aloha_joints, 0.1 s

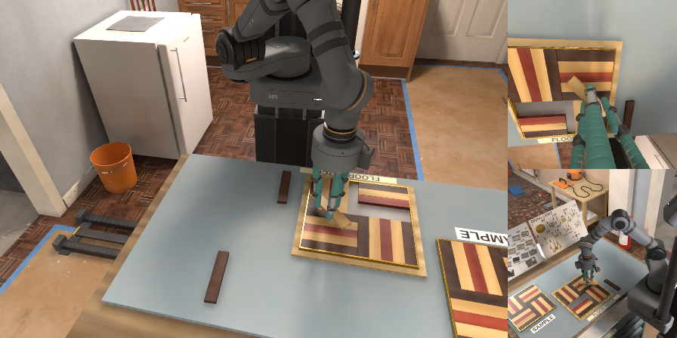R joints 42 -85 39 101 -13 46 -10, 461 150 68, 0 -1 -100, 66 -75 1, 35. Torso joints 823. Base. Camera 1062 117 667, -75 -17 -64, -19 98 -4
[0.735, -1.476, 0.682, 1.768, -0.231, 0.811, -0.173, 0.28, 0.823, 0.000, 0.000, 0.000]

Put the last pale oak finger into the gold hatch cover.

[0.634, -1.485, 0.695, 1.738, -0.223, 0.829, -0.358, 0.20, 0.823, 0.000, 0.000, 0.000]
